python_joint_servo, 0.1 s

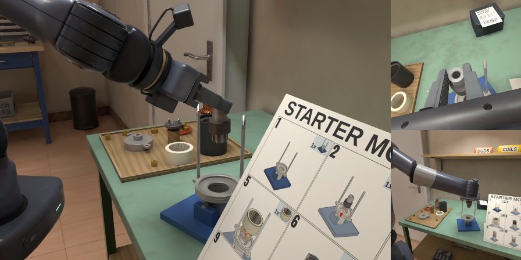R joints 30 19 89 64 62 86, 560 -81 225, 68 52 -51, 60 -80 -1, 24. Torso joints 423. Camera 577 -656 394, -9 93 -35, 100 9 -1
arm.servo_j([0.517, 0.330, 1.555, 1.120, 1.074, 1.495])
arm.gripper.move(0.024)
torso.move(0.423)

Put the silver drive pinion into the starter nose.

arm.servo_j([0.516, 0.357, 1.591, 1.151, 1.048, 1.429])
arm.gripper.move(0.000)
